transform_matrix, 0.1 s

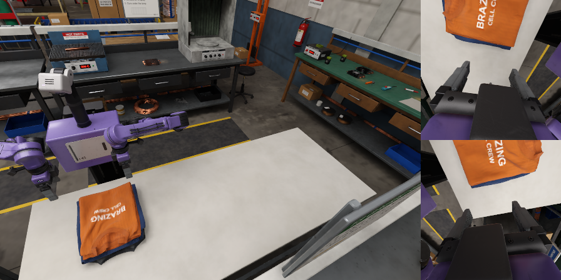R 349 -147 1131, 5 0 -100, 100 0 5, 92. L 349 151 1131, 5 0 -100, -100 0 -5, 91. Base. Camera 1061 200 1909, -65 36 -67, 43 90 7
right matrix: -0.002 0.999 0.045 0.349 1.000 0.002 0.004 -0.147 0.004 0.045 -0.999 1.131; gripper: 0.092
left matrix: 0.002 -0.999 0.046 0.349 -1.000 -0.002 -0.001 0.151 0.001 -0.046 -0.999 1.131; gripper: 0.091
base: 0.000 0.000 0.000

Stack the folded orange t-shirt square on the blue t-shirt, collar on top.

right matrix: -0.002 0.998 0.066 0.299 1.000 0.002 0.000 -0.156 -0.001 0.066 -0.998 1.140
left matrix: 0.001 -0.998 0.062 0.298 -1.000 -0.001 0.002 0.159 -0.002 -0.062 -0.998 1.140
